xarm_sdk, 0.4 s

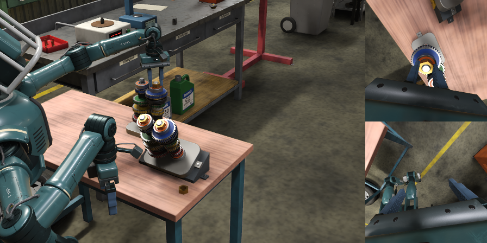R 279 -348 224, -1 0 -100, 0 -100 0, 110. L 601 320 235, 0 0 -100, -100 8 0, 31. Base. Camera 150 -1395 985, 27 84 -46, 95 -32 -2
right.set_servo_cartesian([279.1, -348.1, 223.8, 180.0, 0.4, 0.0])
right.set_gripper_position(850)
left.set_servo_cartesian([601.5, 320.5, 234.7, -179.9, -0.2, -94.6])
left.set_gripper_position(241)
base.move(0.0, 0.0, 0.0)

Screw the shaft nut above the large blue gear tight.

right.set_servo_cartesian([279.0, -347.7, 223.9, 180.0, 0.4, 0.0])
left.set_servo_cartesian([601.6, 321.8, 234.7, -179.7, 0.3, -142.5])
left.set_gripper_position(182)
base.move(-0.1, 0.1, 0.0)
